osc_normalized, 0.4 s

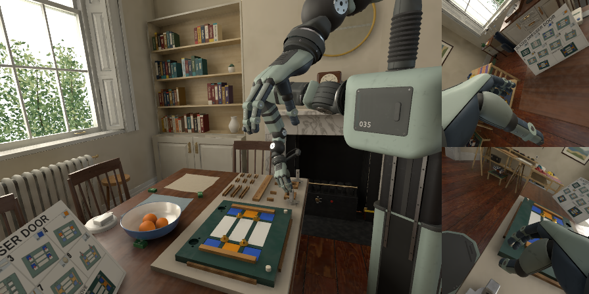R 139 -340 119, -22 36 -91, 83 55 2, 27, tips 13 20 105, 20 59 106, 6 59 106, -8 34 55. L 553 71 485, 0 0 -100, -100 0 0, 81, tips 13 10 103, 18 -89 104, 3 -89 105, -11 -90 102. Base. Camera 802 386 539, -42 -88 -23, -90 44 -6

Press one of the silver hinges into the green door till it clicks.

[-0.176, -0.140, -0.007, 0.265, 0.203, -0.069, 0.33, 0.000, 0.000, 0.000, 0.000, 0.000, 0.000, 0.000, 0.000, 0.000, 0.000, 0.000, 0.000, 0.000, 0.002, 0.000, 0.000, 0.000, 0.000, -1.00, 0.000, 0.000, 0.000, 0.000, 0.000, 0.000, 0.000, 0.000, 0.000, 0.000, 0.000, 0.000, 0.000, 0.000, 0.000]
